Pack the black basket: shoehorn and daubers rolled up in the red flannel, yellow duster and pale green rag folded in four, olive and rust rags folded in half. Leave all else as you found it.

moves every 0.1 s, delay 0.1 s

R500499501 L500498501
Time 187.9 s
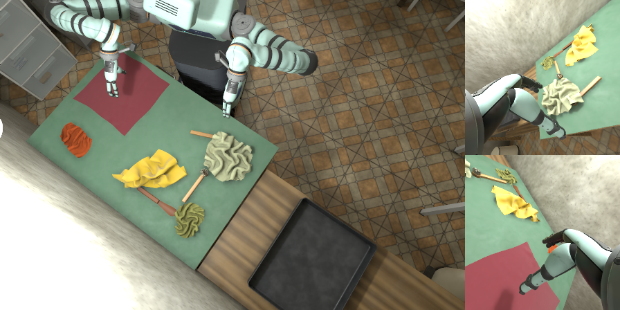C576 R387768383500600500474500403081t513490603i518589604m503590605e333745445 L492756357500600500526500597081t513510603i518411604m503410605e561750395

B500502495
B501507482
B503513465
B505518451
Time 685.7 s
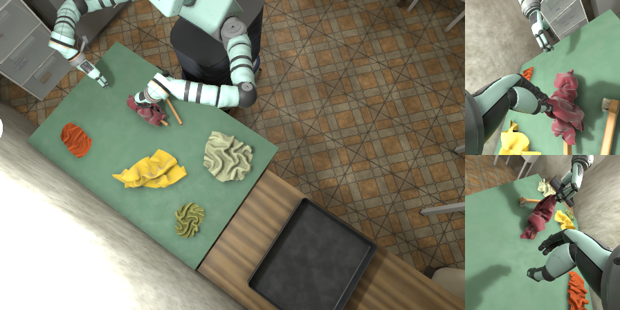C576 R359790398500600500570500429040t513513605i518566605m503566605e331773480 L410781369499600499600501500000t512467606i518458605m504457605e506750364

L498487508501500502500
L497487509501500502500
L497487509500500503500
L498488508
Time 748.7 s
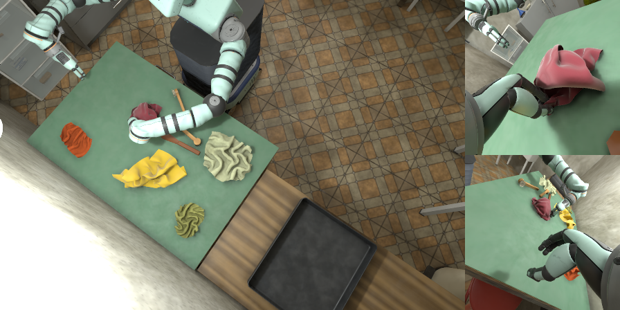C576 R334790408500600500570500429040t513513605i518566605m503566605e329772490 L396810352500600499573499432000t512470605i518459605m503459605e478771363

Lt505463480i497522488m501510494
L501494501
L501487501500499500500
L501482501t506464480i497523487m501511494
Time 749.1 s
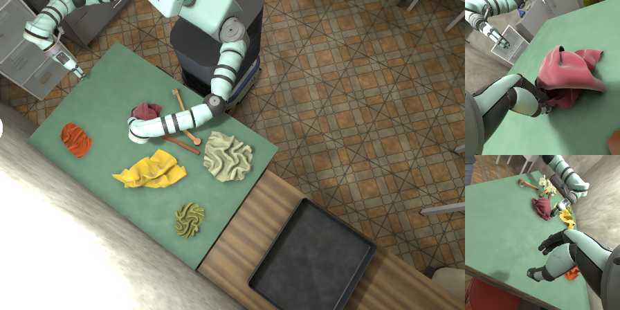C576 R334790408500600500570500429040t513513605i518566605m503566605e329772490 L396808352500600499574500432000t511468605i518459605m503459605e478770363

L501481501500499500500
L501481501
L501482501500498500500
L501482501
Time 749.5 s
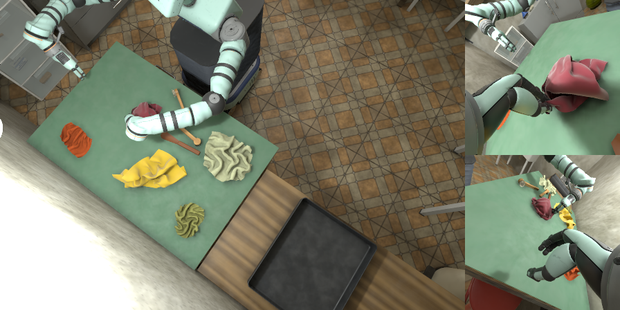C576 R334790408500600500570500429040t513513605i518566605m503566605e329772490 L396800353500600499575499434000t512468605i518459605m505458605e478766363

L502483501m499512493
L502487501
L501493501
hold
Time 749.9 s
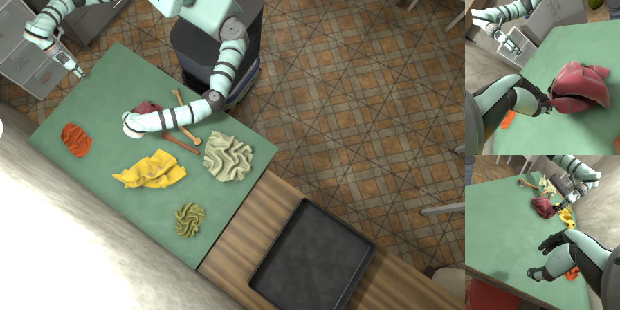C576 R334790408500600500570500429040t513513605i518566605m503566605e329772490 L396795353500600499575499434000t511468605i518459605m504458605e478763364

L501499501500499500500
hold
hold
L500489505501499503500
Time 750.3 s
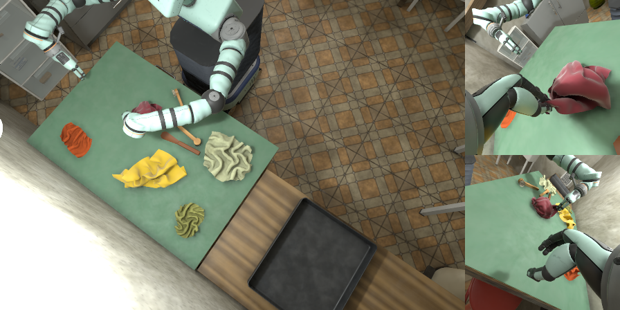C576 R334790408500600500570500429040t513513605i518566605m503566605e329772490 L396795353500600499576499435000t511468605i518459605m504458605e478763364

L499478509501498505500
L498471512502497506500
L497468514502496506500
L497467514502496507500
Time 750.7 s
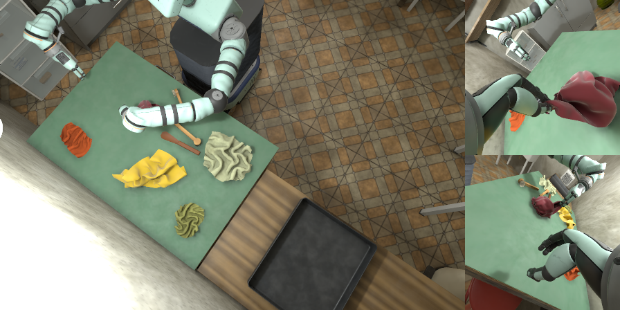C576 R334790408500600500570500429040t513513605i518566605m503566605e329772490 L394784357492600501578507438000t511468605i518459605m504458605e481760363

L497467514502496507500
L497468514502496507500
L497467514502496507500
L497467513502497507500
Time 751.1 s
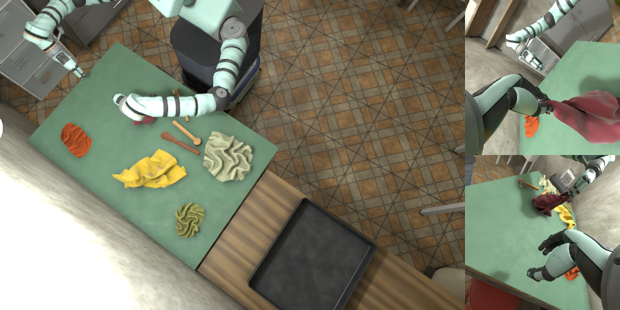C576 R334790408500600500570500429040t513513605i518566605m503566605e329772490 L392770363482598503581517444000t511468605i518459605m504458605e483756363

L498467513502497508500
L498467512503497508500
L498466511503498508500
L497466511503498509500
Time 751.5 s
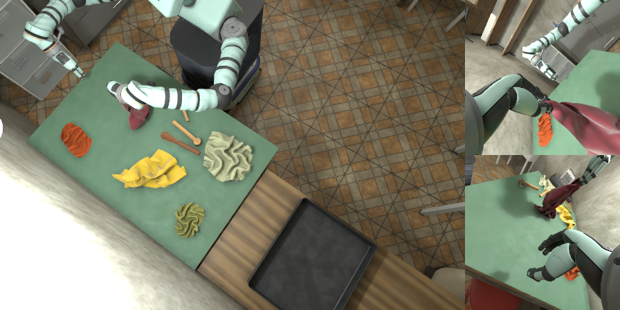C576 R334790408500600500570500429040t513513605i518566605m503566605e329772490 L390755368470595506580528448000t511468605i518459605m504458605e484752364

L497467511503498509500
L498466511503498509500
L498466511502498509500e499491503
L497467511502498508500
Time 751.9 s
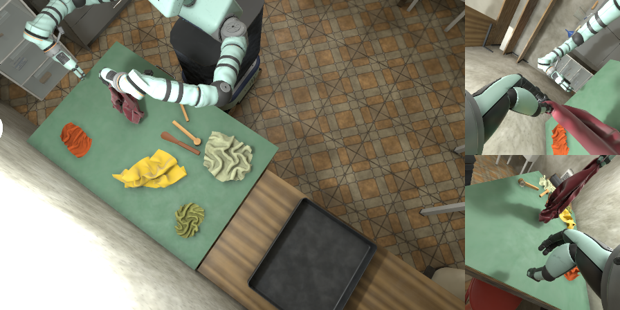C576 R334790408500600500570500429040t513513605i518566605m503566605e329772490 L387739373456589508577542452000t511468605i518460605m504458605e485748365

L497466512503498508500
L498467511503498509500
L498468510503498509500
L498470510502498508500
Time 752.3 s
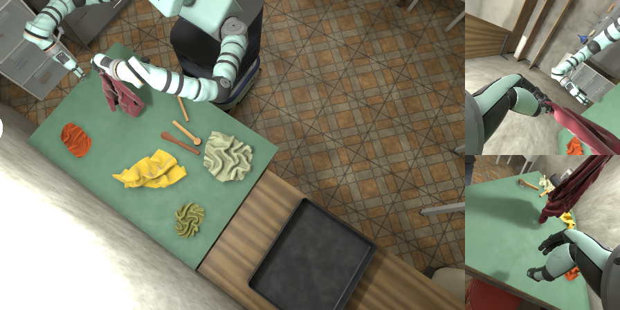C576 R334790408500600500570500429040t513513605i518566605m503566605e329772490 L385726378446584510573552456000t510468605i518460605m504458605e484744367

L498472509502498507500
L499476508502499506500
L500480507501499506500
L500489504
